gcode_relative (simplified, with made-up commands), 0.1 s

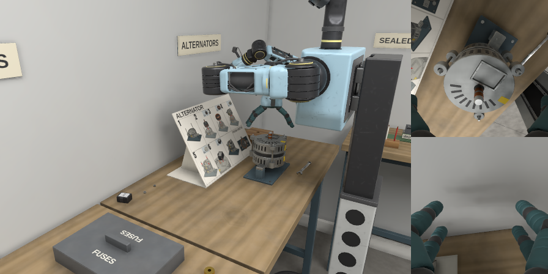R 586 -301 330, 78 -9 -61, -11 -99 0, 87, tips 19 -52 131, 19 52 131, -19 52 131, -19 -52 131. L 263 -75 185, -1 2 -100, -87 -50 -1, 112, tips 19 84 120, 19 -86 119, -19 -86 119, -19 86 119. Base. Camera -151 1065 565, 50 -79 -34, -85 -53 0

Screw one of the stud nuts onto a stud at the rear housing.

T1 G91 G1 X0.0 Y0.0 Z0.0 A0.0 B0.0 C0.0 S86.6
T2 G91 G1 X0.6 Y0.5 Z0.4
